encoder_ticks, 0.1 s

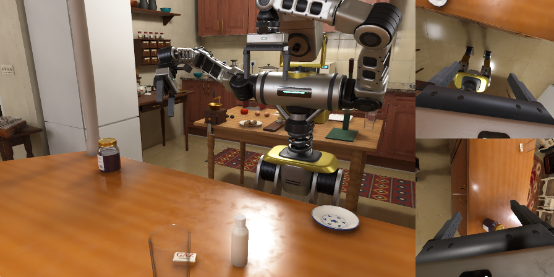R joints 46 118 -34 122 -53 57 -101, 355 -371 205, 51 31 -80, 76 27 59, 110. L joints 130 6 -78 90 -49 103 -87, 276 -43 317, 0 0 -100, 0 -100 0, 110. Torso joints 427. Camera 1139 293 399, -81 -51 -29, -53 85 -1
2574,3396,1658,3441,1443,2700,901,110,3528,2119,1163,3069,1490,3224,1058,110,427

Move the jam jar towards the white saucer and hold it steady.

2638,3387,1525,3432,1416,2565,1042,110,3529,2119,1163,3067,1491,3226,1058,110,426
